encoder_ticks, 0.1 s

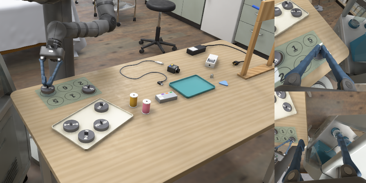R joints 84 3 77 87 50 129 45, 441 -615 278, 0 0 -100, 0 -100 0, 124. L joints 32 -9 -83 91 24 -77 63, 361 -320 53, 44 -57 -69, -79 -61 0, 2. Camera 1366 -908 739, -54 65 -53, 74 67 7
3007,2082,2924,3040,2617,3519,2556,124,2411,1944,1098,3078,2322,1173,2760,2

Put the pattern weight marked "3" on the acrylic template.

3007,2082,2924,3041,2617,3519,2556,124,2408,1946,1093,3067,2312,1191,2758,0
